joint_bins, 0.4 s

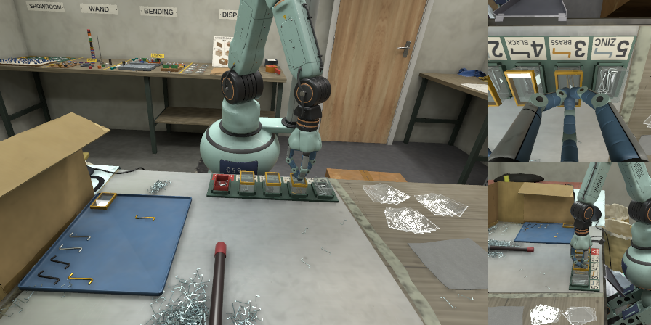R joints -35 9 134 -14 28 -13, 249 188 66, 0 -1 -100, 51 86 -1, 0, tips 0 -6 147, 6 4 147, -7 4 147. Torso joints 168. Base. Camera 1017 14 488, -89 1 -45, -1 100 4

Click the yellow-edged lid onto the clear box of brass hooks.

128 132 128 126 124 131 108 128 150 106 106 115 93 151 115 94 128 128 128 128
